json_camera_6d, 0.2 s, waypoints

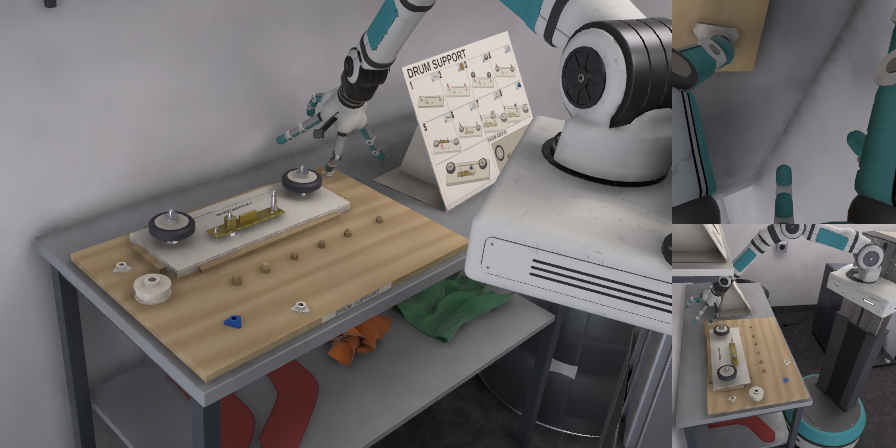R -12 -188 1677, -28 44 85, 0 -89 46, 130, tips 0 -72 146, 111 -36 131, 43 59 147, -43 60 146, -110 -36 132. Base. Camera 748, 7 -86 -50
{"arm": {"position": [-0.012, -0.188, 1.677], "rotation": [-0.959, -0.133, -0.250, 0.003, -0.888, 0.460], "gripper": 0.130, "thumb": [0.000, -0.072, 0.146], "index": [0.111, -0.036, 0.131], "middle": [0.043, 0.059, 0.147], "ring": [-0.043, 0.060, 0.146], "little": [-0.110, -0.036, 0.132]}, "base": [0.000, 0.000, 0.000]}

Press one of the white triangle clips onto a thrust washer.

{"arm": {"position": [-0.009, -0.193, 1.676], "rotation": [-0.960, -0.130, -0.247, 0.005, -0.892, 0.452], "gripper": 0.131, "thumb": [0.000, -0.073, 0.146], "index": [0.114, -0.036, 0.128], "middle": [0.043, 0.059, 0.147], "ring": [-0.043, 0.060, 0.146], "little": [-0.114, -0.037, 0.128]}, "base": [0.000, 0.000, 0.000]}
